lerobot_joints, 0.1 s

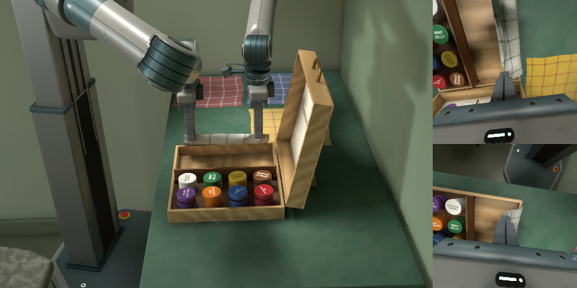R joints 78 36 -118 136 -123 74 -86, 359 -157 902, 0 0 -100, -23 97 0, 2. L joints 82 -1 -111 82 84 -68 99, 549 -113 901, 0 0 -100, -23 97 0, 2. Torso joints 848. Base. Camera 811 -1515 1751, -23 82 -52, 97 24 -5
{"right_j1.pos": 77.9, "right_j2.pos": 35.9, "right_j3.pos": -118.0, "right_j4.pos": 135.9, "right_j5.pos": -123.3, "right_j6.pos": 74.4, "right_j7.pos": -85.9, "right_grip.pos": 2, "left_j1.pos": 81.7, "left_j2.pos": -1.5, "left_j3.pos": -111.1, "left_j4.pos": 82.1, "left_j5.pos": 84.1, "left_j6.pos": -68.1, "left_j7.pos": 99.3, "left_grip.pos": 1, "t1.pos": 847.7, "forward.pos": 0.0, "left.pos": 0.0, "turn_left.pos": 0.0}

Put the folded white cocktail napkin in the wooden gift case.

{"right_j1.pos": 77.1, "right_j2.pos": 37.9, "right_j3.pos": -119.0, "right_j4.pos": 134.7, "right_j5.pos": -124.8, "right_j6.pos": 72.9, "right_j7.pos": -88.1, "right_grip.pos": 3, "left_j1.pos": 80.2, "left_j2.pos": -3.6, "left_j3.pos": -111.2, "left_j4.pos": 78.4, "left_j5.pos": 83.7, "left_j6.pos": -67.8, "left_j7.pos": 98.1, "left_grip.pos": 0, "t1.pos": 847.7, "forward.pos": 0.0, "left.pos": 0.1, "turn_left.pos": 0.0}
